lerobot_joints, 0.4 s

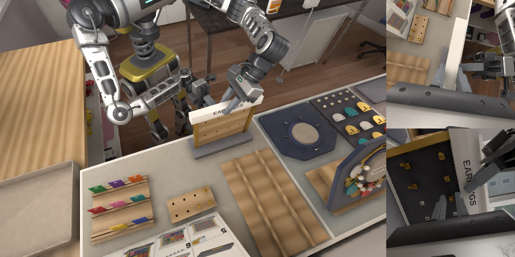R joints 33 23 -78 110 -53 -96 -4, 468 -97 1000, 96 -29 -1, 1 0 100, 22. L joints 81 -2 -72 48 100 -87 -71, 499 -98 1048, -24 -44 -86, -87 49 0, 26. Torso joints 481. Base. Camera 677 -439 1491, -38 40 -83, 76 65 -3
{"right_j1.pos": 32.8, "right_j2.pos": 22.6, "right_j3.pos": -78.4, "right_j4.pos": 109.8, "right_j5.pos": -53.0, "right_j6.pos": -96.4, "right_j7.pos": -3.8, "right_grip.pos": 20, "left_j1.pos": 81.4, "left_j2.pos": -2.2, "left_j3.pos": -72.1, "left_j4.pos": 47.9, "left_j5.pos": 100.0, "left_j6.pos": -87.4, "left_j7.pos": -70.7, "left_grip.pos": 23, "t1.pos": 480.5, "forward.pos": 0.0, "left.pos": 0.0, "turn_left.pos": 0.0}

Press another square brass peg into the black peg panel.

{"right_j1.pos": 30.4, "right_j2.pos": 23.8, "right_j3.pos": -78.4, "right_j4.pos": 112.7, "right_j5.pos": -53.3, "right_j6.pos": -97.5, "right_j7.pos": -2.5, "right_grip.pos": 20, "left_j1.pos": 80.9, "left_j2.pos": -2.4, "left_j3.pos": -72.5, "left_j4.pos": 47.4, "left_j5.pos": 99.5, "left_j6.pos": -87.0, "left_j7.pos": -70.9, "left_grip.pos": 0, "t1.pos": 479.9, "forward.pos": 0.0, "left.pos": 0.0, "turn_left.pos": 0.0}
